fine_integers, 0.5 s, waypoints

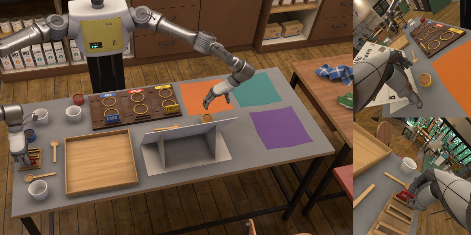R 734 -444 880, 5 0 -100, 100 -7 5, 17, tips 16 34 134, 26 67 135, 7 67 135, -11 43 71. L 665 492 974, 0 0 -100, 1 100 0, 104, tips 9 10 133, 25 -112 135, 6 -113 135, -11 -113 131. Base. Camera 1811 -68 2231, -64 20 -74, 26 97 3
73431,-44436,88023,22703,21159,543,1738,1573,3356,13445,2614,6731,13514,699,6696,13515,-1067,4325,7107,66459,49218,97411,82,31412,16,10370,877,992,13309,2489,-11245,13485,650,-11256,13531,-1135,-11319,13131,0,0,0

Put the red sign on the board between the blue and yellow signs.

73431,-44434,88016,22589,21258,541,508,1700,4075,13447,2563,6174,13521,699,6021,13521,-1066,4307,7064,66459,49239,97403,83,31410,14,10370,877,990,13309,2491,-11246,13485,653,-11256,13531,-1135,-11318,13131,4,19,3
